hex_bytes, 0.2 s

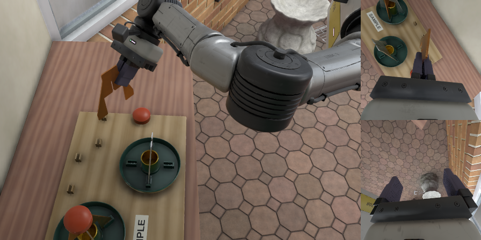R 131 459 887, -3 100 -2, -73 -1 68, 94. L -112 514 476, -49 68 -55, -75 0 66, 2. Base. Camera 1496, 3 81 58, 100 -4 0

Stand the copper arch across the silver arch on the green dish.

8008008008008008000007EB6B57B26B580092CFF6800800800
